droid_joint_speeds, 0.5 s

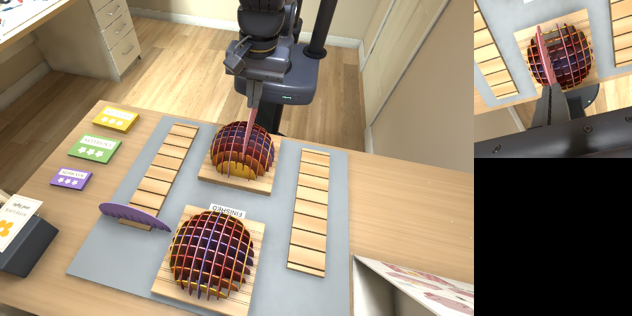R joints -2 19 93 0 68 2, 450 18 1076, 0 0 -100, 1 -100 0, 1. Torso joints 542. Base. Camera 879 85 1441, -59 -14 -80, -25 97 2

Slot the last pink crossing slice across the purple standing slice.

[0.00, 0.11, 0.12, 0.00, -0.23, 0.00, 1.00, 0.000, 0.000, 0.000, 0.000]
